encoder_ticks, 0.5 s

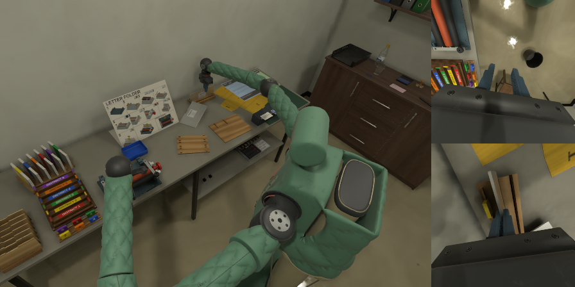R joints 81 53 -84 50 -92 89 107, 914 -709 875, -7 2 -100, -94 34 7, 4. L joints 103 74 -88 122 -80 100 -73, 611 405 1105, -1 1 -100, -85 53 1, 36. Torso joints 634. Base. Camera 107 756 2052, 29 -63 -72, -86 -50 9
2971,2649,1089,2617,1001,3059,3267,4,3219,2886,1041,3433,1142,3187,1217,36,634,0,0,2048

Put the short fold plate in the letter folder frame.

2987,2657,1091,2632,998,3076,3273,0,3219,2886,1041,3434,1142,3187,1217,36,634,0,0,2048
